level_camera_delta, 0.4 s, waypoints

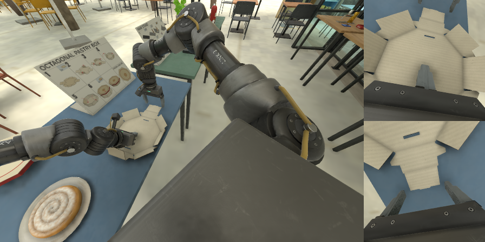R -165 506 543, 0 100 0, -95 0 32, 99. L -237 518 327, 20 77 61, 95 0 -32, 0. Base. Camera 1335, 0 78 62, 100 0 0

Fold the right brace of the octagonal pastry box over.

R499519502500500500500 L499512499498500500501 B500500500
